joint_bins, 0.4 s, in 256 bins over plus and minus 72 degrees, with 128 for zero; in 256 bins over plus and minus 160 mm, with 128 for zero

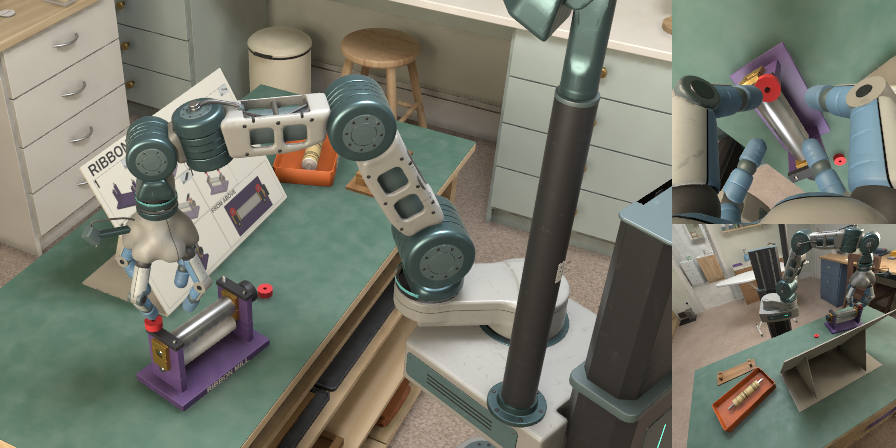R joints -51 -7 21 81 0 77 125, 385 485 165, 0 1 -100, 40 -92 0, 61, tips 0 -40 157, 40 0 157, 0 40 157, -40 0 157. Torso joints 510. Base. Camera -579 1028 1090, 59 -55 -59, -67 -74 2

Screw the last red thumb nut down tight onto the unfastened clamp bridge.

150 115 106 158 128 120 46 100 128 128 129 128 128 128 128 127 129 128 128 128 128 128 128 128
